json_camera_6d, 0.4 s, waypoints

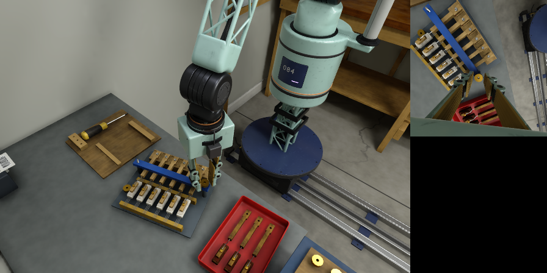R -1 130 839, -1 70 72, 92 -28 28, 35. Base. Camera 785, 1 -70 -72
{"arm": {"position": [-0.001, 0.130, 0.839], "rotation": [-0.399, -0.659, 0.638, 0.917, -0.280, 0.285], "gripper": 0.035}, "base": [0.000, 0.000, 0.000]}

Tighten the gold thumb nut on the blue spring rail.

{"arm": {"position": [-0.001, 0.130, 0.839], "rotation": [-0.870, -0.359, 0.339, 0.493, -0.620, 0.611], "gripper": 0.035}, "base": [0.000, 0.000, 0.000]}
